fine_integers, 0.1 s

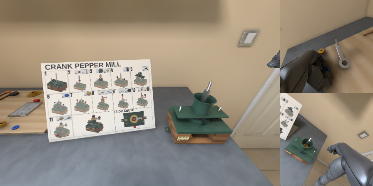R 400 -322 305, 0 0 -100, 100 0 0, 96, tips 15 -12 123, 21 106 124, 4 106 125, -13 107 122, -28 104 102. L 505 817 9, 34 0 -94, 0 -100 0, 8, tips 18 -29 107, 18 -60 109, 6 -43 74, -10 -40 66, -21 -39 60. Base. Head 0 17. Camera 214 1 367, 86 0 -52, 0 -100 0
40000,-32226,30528,-22168,-22225,26,9600,1498,-1205,12306,2111,10566,12424,396,10633,12532,-1253,10669,12162,-2814,10437,10222,50530,81653,873,-30926,-58,-5380,773,1756,-2911,10694,1803,-6021,10869,638,-4347,7418,-1018,-3986,6569,-2093,-3874,5972,0,0,0,-13,2965

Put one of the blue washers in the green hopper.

40017,-32198,30534,-22164,-22223,21,9600,1492,-1200,12307,2112,10562,12425,393,10631,12533,-1256,10666,12164,-2816,10434,10224,50597,81663,855,-30931,-59,-5373,370,1756,-3202,10478,1827,-5724,10549,637,-4347,7118,-1018,-3986,6269,-2045,-3873,5717,2,-3,1,-1,2994
